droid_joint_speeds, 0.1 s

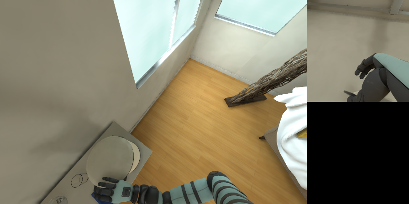R joints -55 -27 110 33 24 15, 335 222 1229, 82 48 -32, 37 -1 93, 51, tips 15 14 124, 23 79 125, 5 80 126, -14 80 122, -35 80 109. Torso joints 574. Base. Camera 236 -51 1839, 25 -36 -90, -82 -57 0

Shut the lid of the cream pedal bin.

[-0.02, 0.04, -0.17, -0.02, 0.09, -0.14, 0.48, 0.000, 0.000, 0.000, 0.000, 0.000, 0.000, 0.000, 0.000, 0.000, 0.000, 0.000, 0.000, 0.000, 0.000, 0.000, 0.000, 0.000, 0.000, 0.00]
